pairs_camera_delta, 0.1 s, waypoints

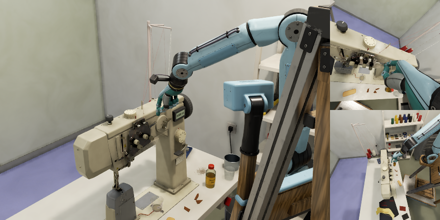R 11 24 1311, 6 96 26, -44 -21 87, 0, tips 33 78 94, 29 107 122, 5 40 64, -10 37 59, -22 37 55. Camera 1054, 0 -91 -41

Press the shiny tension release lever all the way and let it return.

position x=+23 y=-8 z=-43 rotation rx=-0.2 ry=+0.0 rz=-0.2 thumb thumb_x=+0 thumb_y=+0 thumb_z=+0 index index_x=+0 index_y=+3 index_z=-1 middle middle_x=+0 middle_y=+0 middle_z=+1 ring ring_x=+0 ring_y=+0 ring_z=+0 little little_x=+0 little_y=+0 little_z=+0
